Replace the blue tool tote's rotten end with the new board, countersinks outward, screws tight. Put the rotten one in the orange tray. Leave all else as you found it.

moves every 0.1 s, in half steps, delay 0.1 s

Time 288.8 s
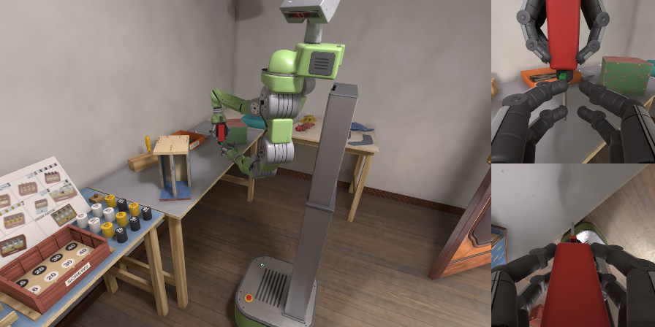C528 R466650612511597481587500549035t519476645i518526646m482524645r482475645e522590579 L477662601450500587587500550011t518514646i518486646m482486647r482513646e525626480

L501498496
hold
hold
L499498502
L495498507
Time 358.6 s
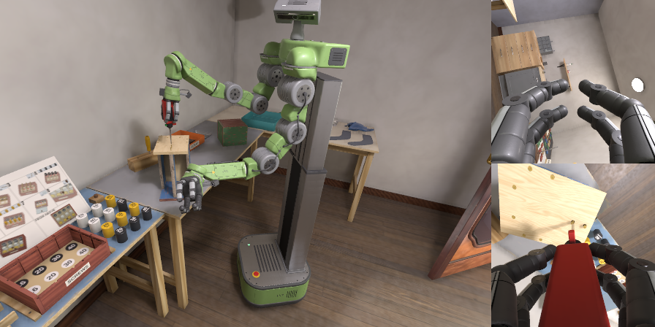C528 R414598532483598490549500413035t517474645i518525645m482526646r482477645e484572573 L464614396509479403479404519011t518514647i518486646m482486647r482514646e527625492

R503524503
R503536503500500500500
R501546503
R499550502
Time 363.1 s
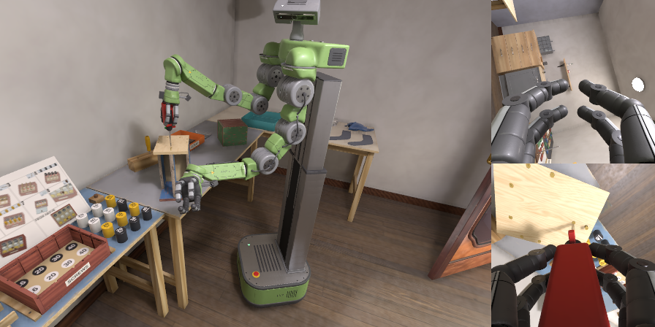C528 R412600531483598490550499413035t517474645i518525645m482526646r482477645e484573573 L463614396509479403479404519011t518514647i518486646m482486647r482514646e527625492

R513484464501494503500
R506506470499494502500
R501512485
hold
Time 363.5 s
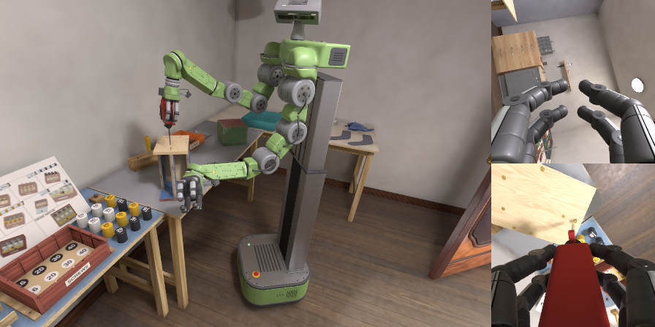C528 R415596524482598489554501416035t517475645i518525645m482526646r482477645e483570568 L464614396509479403479404519011t518514647i518486646m482486647r482514646e527625492

hold
hold
hold
hold
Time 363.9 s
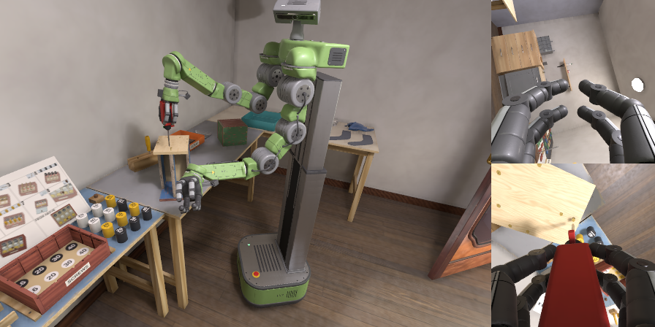C528 R414597524482598489554500416035t517475645i518525645m482526646r482477645e483571568 L463614396509479403479404519011t518514647i518486646m482486647r482514646e527625492

hold
R505500504
R510502508
R512508508
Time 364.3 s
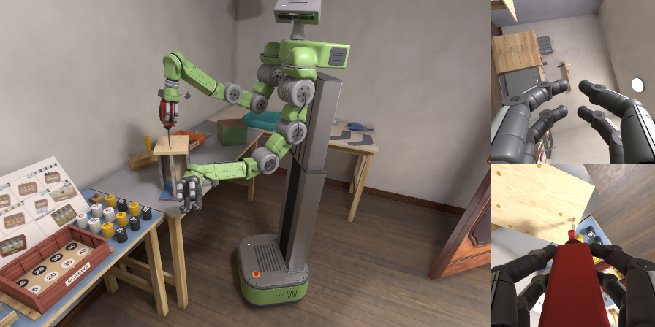C528 R414597524482598489554500416035t517475645i518525645m482526646r482477645e483571568 L464614396509479403479404519011t518514647i518486646m482486647r482514646e527625492

R508514507
R505518504
R503524503
R504534501
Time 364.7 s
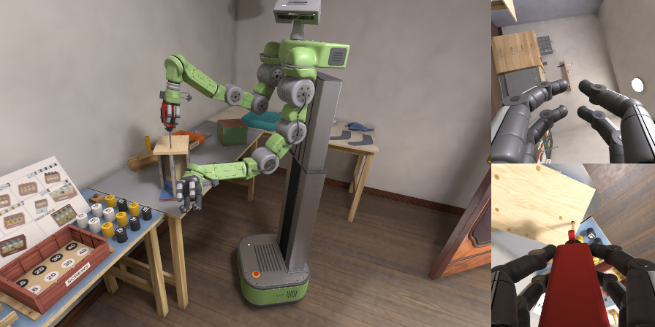C528 R415599524481598488554500416035t517475645i518525645m482526646r482477645e485574569 L464614396509479403479404519011t518514647i518486646m482486647r482514646e527625492

R501544503
R499548502
hold
hold
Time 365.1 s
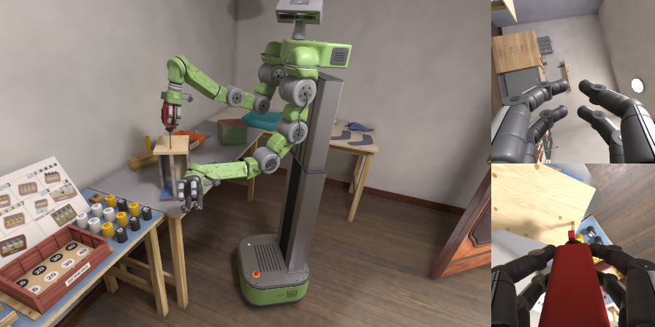C528 R416600524479597487554501416035t517474645i518525645m482526646r482477645e485576569 L465613397509479403480404519011t518514647i518486646m482486647r482514646e527625492

hold
hold
hold
hold
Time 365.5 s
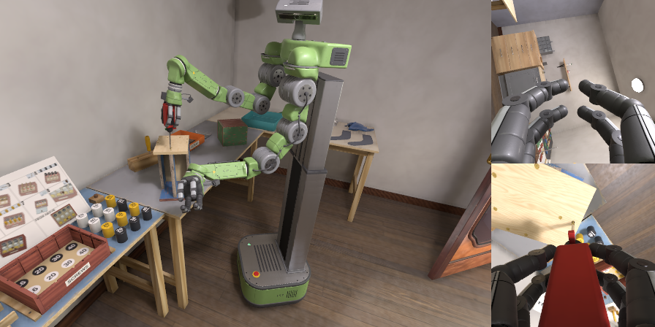C528 R416600524479597487554501416035t517474645i518525645m482526646r482477645e485576569 L464614397509479403480404519011t518514647i518486646m482486647r482514646e527625492

hold
hold
R501544503
hold
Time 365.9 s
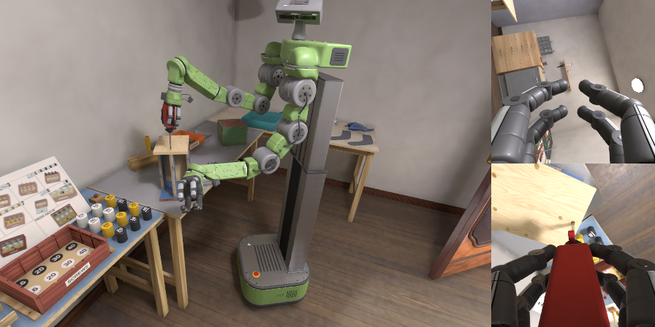C528 R416600524479597488554501416035t517474645i518525645m482526646r482477645e485576569 L464613397509479403480404519011t518514647i518486646m482486647r482514646e527625492

hold
R499544502
hold
hold
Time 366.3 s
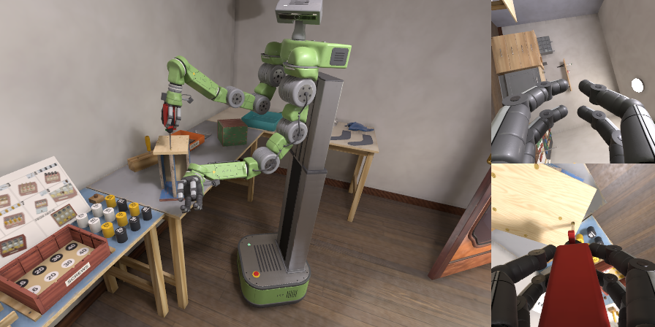C528 R416601524479597488554501416035t517474645i518525645m482526646r482477645e485577569 L464613397509479403480404519011t518514647i518486646m482486647r482514646e527625492

hold
R499542502
hold
R501542503
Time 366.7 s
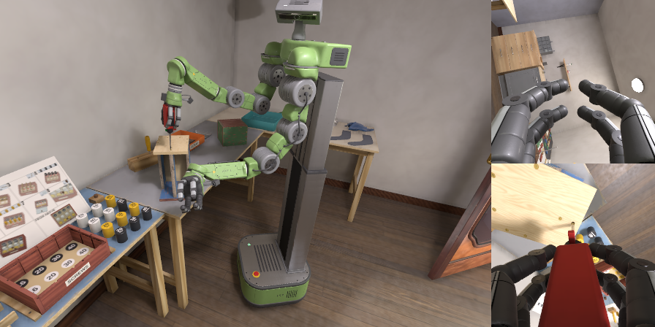C528 R416601524479597488554501416035t517474645i518525645m482526646r482477645e485577569 L464613396509479403480404519011t518514647i518486646m482486647r482514646e527625492

hold
R499542502
hold
hold
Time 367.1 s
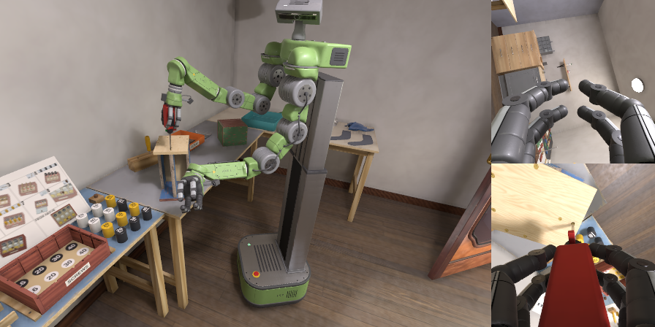C528 R416602524479597488555501416035t517474645i518525645m482526646r482477645e485577569 L464613396509479403480404519011t518514647i518486646m482486647r482514646e527625492

R501542503
hold
R501542503
hold
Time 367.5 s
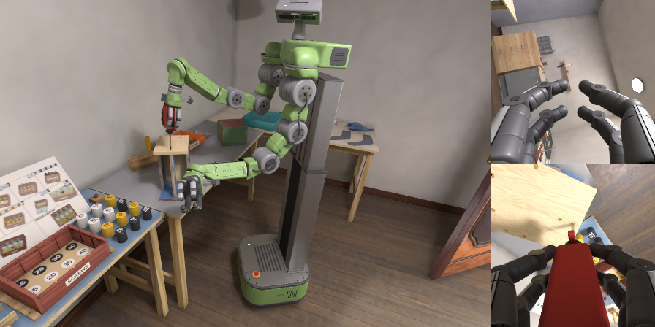C528 R416602524479597488555501416035t517474645i518525645m482526646r482477645e485577569 L464613396509479403480404519011t518514647i518486646m482486647r482514646e527625492

hold
hold
hold
R499540502
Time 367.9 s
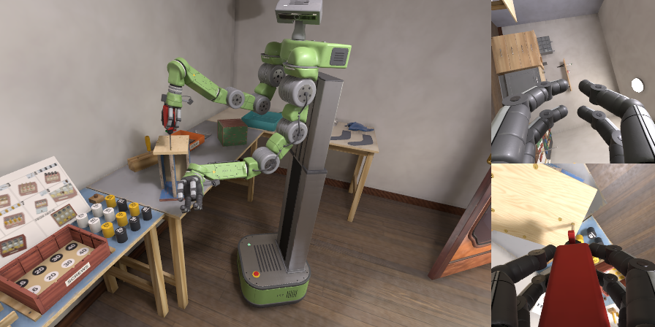C528 R416602524479597488555501416035t517474645i518525645m482526646r482477645e485578569 L464613396509479403480404519011t518514647i518486646m482486647r482514646e527625492

hold
R501540504
hold
hold
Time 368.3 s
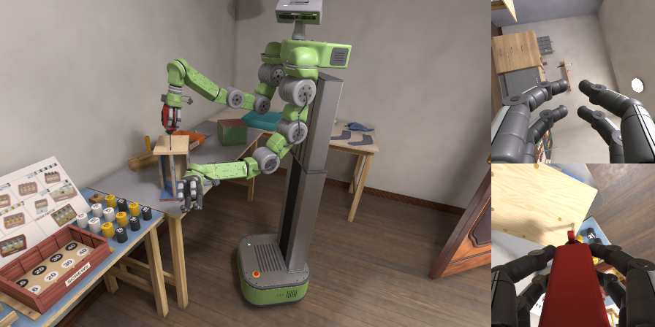C528 R416602524480597487556501417035t517474645i518525645m482526646r482478645e485578569 L464613397509479403480404519011t518514647i518486646m482486647r482514646e527625492

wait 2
R499536502 L499502502
R499520502 L515510505498496493500
R501496503 L536522513497492484500
R502462494501504496500 L559536525494488475500
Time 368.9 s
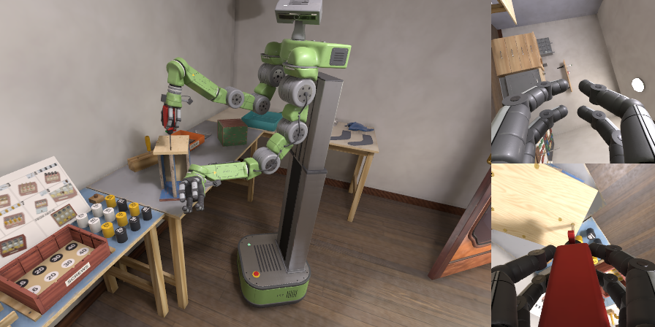C528 R416602524481597488556501417035t517474645i518525645m482526646r482477645e485577569 L466615397510478403476405519011t518514647i518486646m482486647r482514646e528626492

R507430481500498500500 L573542540492486470500
R517426453500490506500 L576542563491486465500
R523452428499482510500 L564540582493488466500
R527474412495474507500 L544536598493492466500
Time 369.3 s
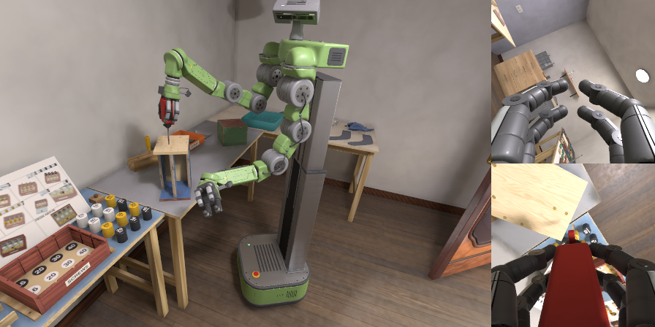C528 R416592517480597488559502419035t517474645i518525645m482526646r482477645e484569566 L479624407513471405453414520011t518514647i518486646m482486647r482514646e539629498

R527488410493470502500 L522530607495496466500
R532504416494468498500 L505522612498498470500
R539518425495466496500 L494516614499502472500
R550530431497464497500 L487512616503504473500
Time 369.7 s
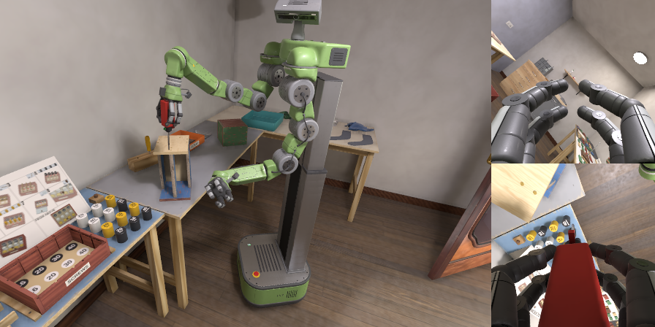C528 R422590500482597482573501432035t517474645i518525645m482526646r482477645e484566557 L484629426508468406436426520011t518514647i518486646m482486647r482514646e551631504

R559538434501464498500 L483508615506506472500
R564544438504466499500 L477504613507508473500
R561544441504468499500 L472504609510510472500
R549538451504474499500 L466502609513512470500
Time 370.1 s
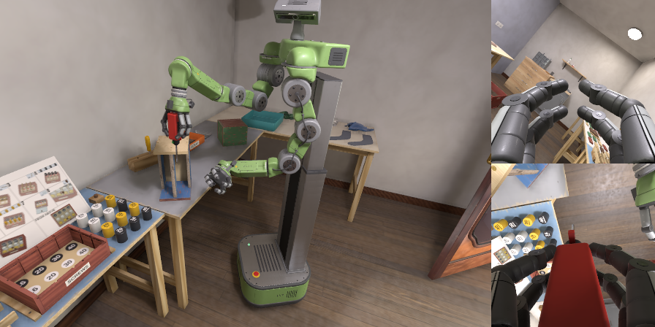C528 R435599484490597479589500455035t517474645i518525645m482526646r482477645e488569550 L478631452496472404422440521011t518514647i518486646m482486647r482514646e556630504

R535528466503480499500 L460500609511514468500
R518512485500488500500 L453496609511514468500
L450490605510512465500
R502496505 L447478602508512465500
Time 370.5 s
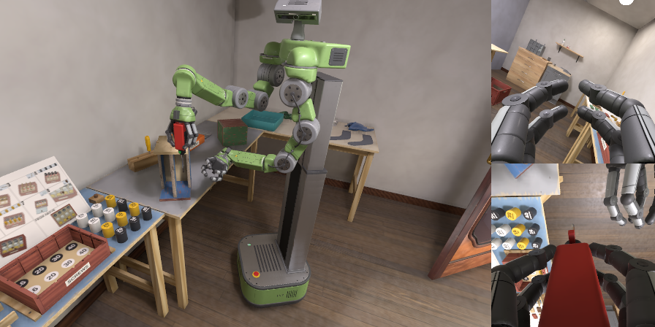C528 R441604477492598481594500466035t517474645i518525645m482526646r482477645e490571546 L469632474481483403413458524011t518514647i518486646m482486647r482514646e552630505

L443468595506512464500
L438456586505510461500
L435448577503510463500
L430442560500510464500
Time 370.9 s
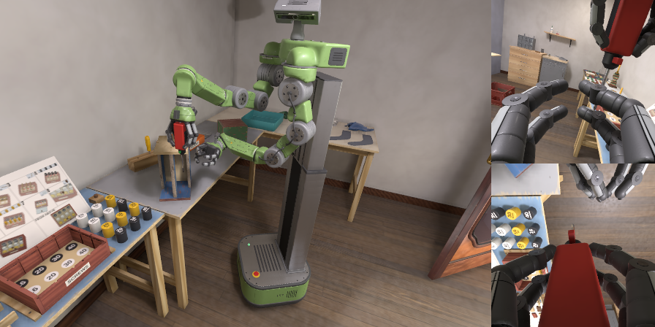C528 R441604477492598480594500466035t517474645i518525645m482526646r482477645e491571546 L457625492471494404406481529011t518514647i518486646m482486647r482514646e542627511

L429446539499508466500
L446464502500506477500
L469484472
L488498473
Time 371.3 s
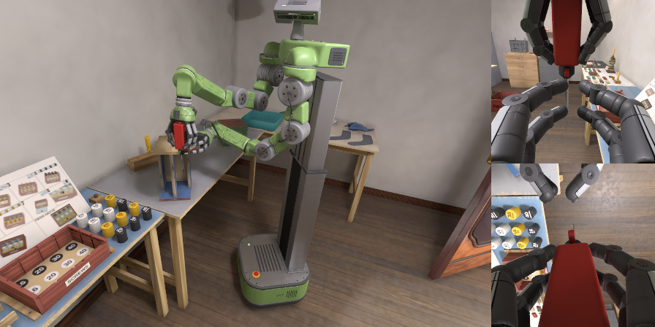C528 R440605478493598480594500466035t517474645i518525645m482526646r482477645e491571546 L444616496467500406406500533011t518514647i518486646m482486647r482514646e531623517

hold
hold
L503498503
hold
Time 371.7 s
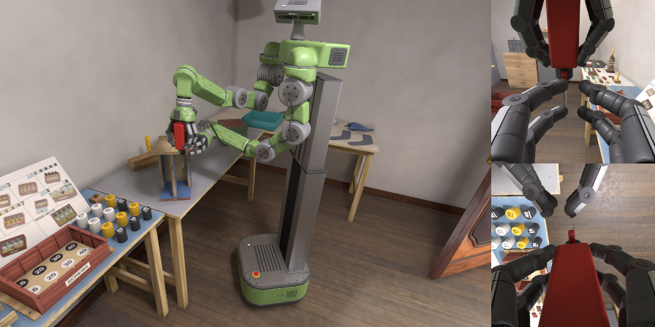C528 R441604477492598480594500466035t517474645i518525645m482526646r482477645e491571546 L443616493466500406406500534011t518514647i518486646m482486647r482514646e532623516

hold
R501498504
L503496503
hold
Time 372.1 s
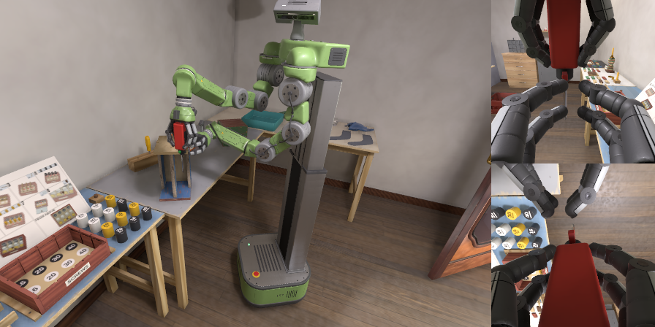C528 R440605478493598480594500466035t517474645i518525645m482526646r482477645e491571546 L443616494466500406406500534011t518514647i518486646m482486647r482514646e532623516

L503498503
hold
R501496503
hold
L501498498
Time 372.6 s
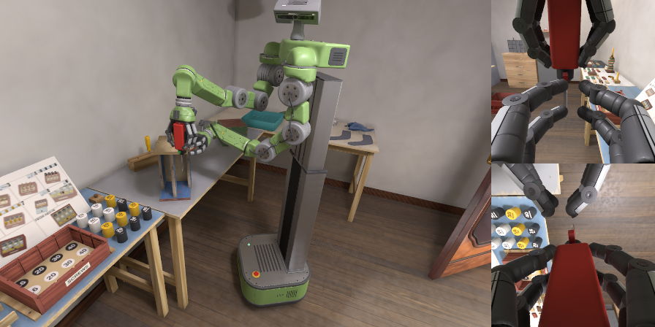C528 R440605477492598480594500466035t517474645i518525645m482526646r482477645e490571546 L443616494466500406406500534011t518514647i518486646m482486647r482514646e532623516

L498498493
L496498488
L495498483
L495498479
